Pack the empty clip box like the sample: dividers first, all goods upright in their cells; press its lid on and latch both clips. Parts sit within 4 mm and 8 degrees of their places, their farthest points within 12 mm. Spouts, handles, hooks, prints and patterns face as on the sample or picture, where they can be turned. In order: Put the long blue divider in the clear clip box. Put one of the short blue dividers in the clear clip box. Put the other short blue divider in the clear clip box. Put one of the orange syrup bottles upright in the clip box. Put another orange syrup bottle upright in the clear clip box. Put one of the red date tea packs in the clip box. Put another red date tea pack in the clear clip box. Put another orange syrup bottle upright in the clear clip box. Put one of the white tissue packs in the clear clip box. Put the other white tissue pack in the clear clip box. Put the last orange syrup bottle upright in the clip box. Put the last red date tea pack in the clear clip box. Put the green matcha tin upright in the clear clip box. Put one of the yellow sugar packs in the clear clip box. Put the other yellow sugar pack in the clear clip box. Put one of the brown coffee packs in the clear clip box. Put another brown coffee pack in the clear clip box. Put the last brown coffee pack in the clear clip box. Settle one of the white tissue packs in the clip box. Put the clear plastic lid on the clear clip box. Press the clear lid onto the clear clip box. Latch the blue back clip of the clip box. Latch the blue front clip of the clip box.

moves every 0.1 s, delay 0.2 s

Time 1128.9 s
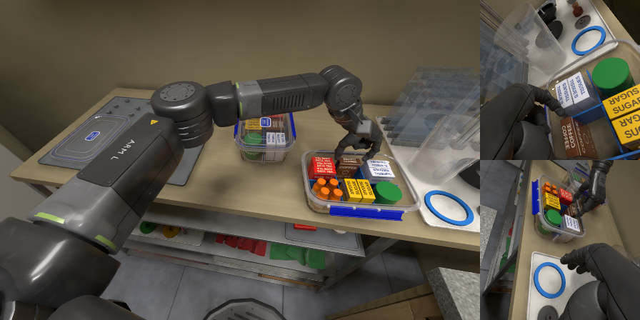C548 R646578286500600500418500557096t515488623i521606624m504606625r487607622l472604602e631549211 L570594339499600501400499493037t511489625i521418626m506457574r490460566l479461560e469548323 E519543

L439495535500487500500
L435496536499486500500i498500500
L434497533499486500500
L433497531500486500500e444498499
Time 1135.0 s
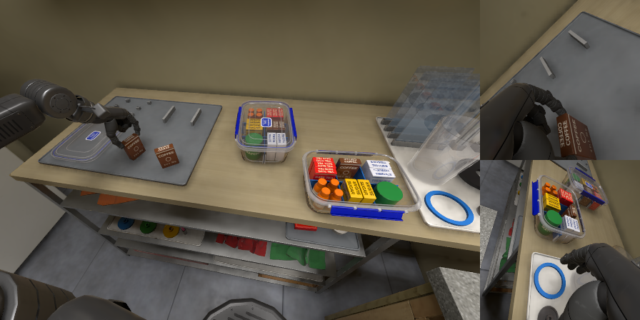C548 R647578286500600500418500557096t515488623i521606624m504606625r487607622l472604602e632549212 L406600367500600500470500405033t513486624i523420626m506457574r490460566l479461560e368552272 E519543

L500461500
L501451500
L504450501500501500500
L519457506500504500500
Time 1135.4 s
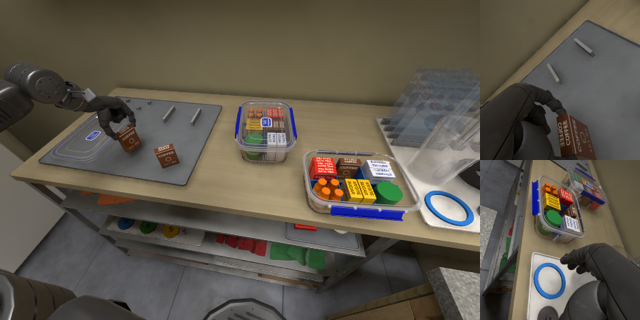C548 R647578286500600500418500557096t515488623i521606624m504606625r487607622l472604602e632549212 L406587367500600500470500405033t513486624i523420626m506457574r490460566l479461560e368551273 E519543

L536467512500507500500
L555481517500510500500
Re501500500 L564490519500512500500e522489541
L570497518500513500500
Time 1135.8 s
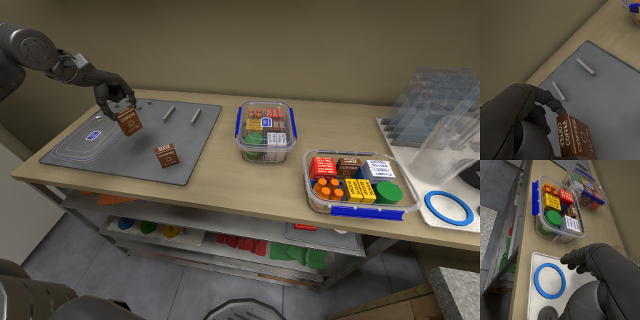C548 R647578286500600500418500557096t515488623i521606624m504606625r487607622l472604602e632549212 L418574370500600501463501407033t513486624i523420626m506457574r490460566l479461560e373550283 E519543

L570497516500513500500
L571498512500514500500
L570498509500514500500
L571498506500514500500
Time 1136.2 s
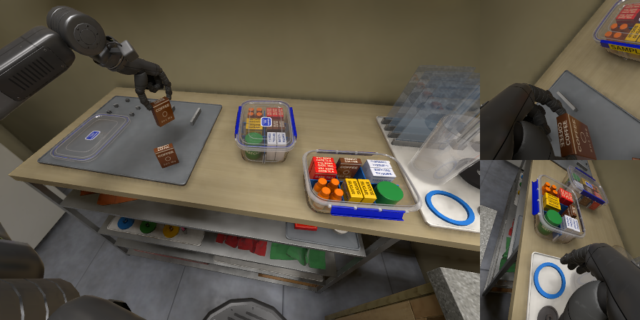C548 R646578286500600500418500557096t515488623i521606624m504606625r487607622l472604602e632549212 L444573376500600500448500415033t513486624i523420626m506457574r490460566l479461560e383545298 E519543

L571498503500514500500e537490532
L571498500501515499500
L571498496501515499500
L571499492500514499500
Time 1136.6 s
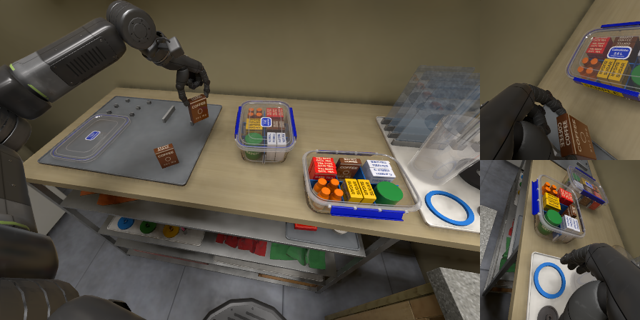C548 R647579286500600500418500557096t515488623i521606624m504606625r487607622l472604602e632549212 L471573378499600500433500426033t513486624i523420626m506457574r490460566l479461560e397543311 E519543

L571498489500514500500e546495525
L569498486500514500500e545495521
L568499483501515500500e544495517
L567499479501515499500e545498515
